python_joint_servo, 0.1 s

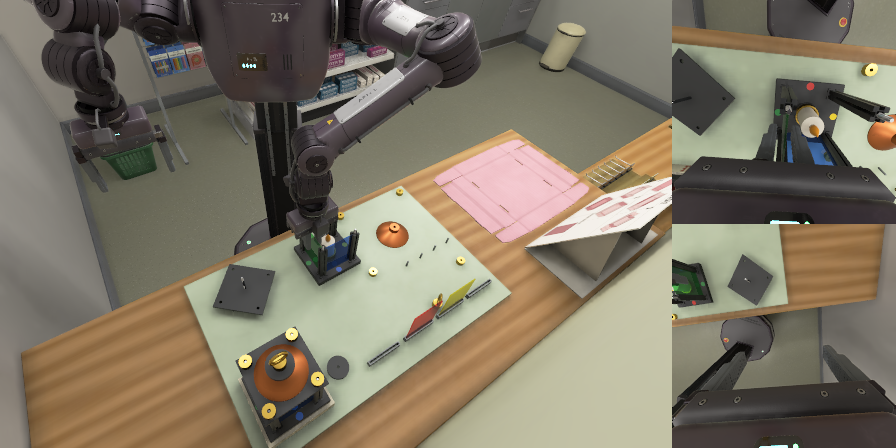R joints 149 51 -134 123 -77 30 127, 403 -250 342, 0 0 -100, 41 -91 0, 110. L joints 103 20 -126 106 -57 3 20, 422 82 115, 0 0 -100, -45 89 0, 20. Torso joints 820. Base. Camera 923 44 818, -61 11 -78, 11 99 6
right.servo_j([2.594, 0.895, -2.347, 2.142, -1.337, 0.527, 2.221])
right.gripper.move(0.110)
left.servo_j([1.801, 0.357, -2.197, 1.853, -0.994, 0.058, 0.346])
left.gripper.move(0.020)
torso.move(0.820)
base.move(0.000, 0.000, 0.000)

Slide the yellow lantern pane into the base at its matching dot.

right.servo_j([2.594, 0.895, -2.346, 2.144, -1.337, 0.527, 2.223])
left.servo_j([1.878, 0.417, -2.153, 1.913, -1.049, 0.108, 0.371])
